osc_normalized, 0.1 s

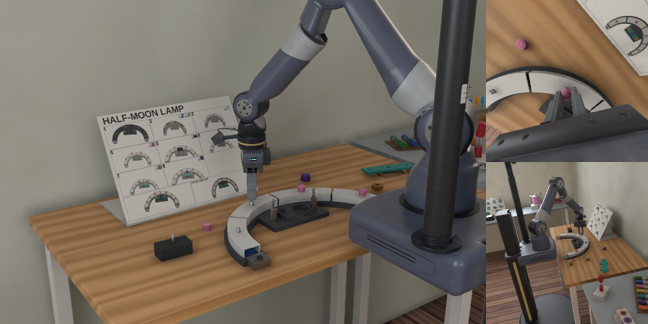R 439 227 65, 0 1 -100, 87 -49 0, 18. Base. Camera -697 984 612, 80 -51 -32, -55 -84 -1

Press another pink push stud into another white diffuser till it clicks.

[0.003, 0.004, -0.016, 0.000, 0.000, 0.000, 0.83, 0.000, 0.000, 0.000]
